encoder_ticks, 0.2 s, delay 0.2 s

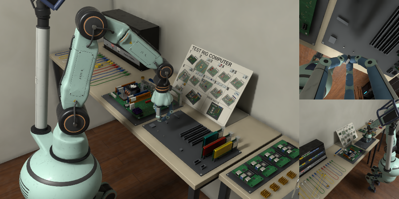R joints 16 1 123 4 45 71, 336 -100 89, 1 -1 -100, 0 -100 1, 4, tips 0 -13 146, 6 5 145, -6 5 144. Torso joints 156. Base. Camera -385 -991 891, 50 69 -52, 81 -59 0
2232,2056,3448,2092,2561,2861,4,0,-13,146,6,5,145,-6,5,144,156,0,0,2048

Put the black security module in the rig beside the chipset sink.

2057,2033,3475,2050,2552,3062,0,0,5,136,-7,-9,134,4,-8,135,156,0,0,2048
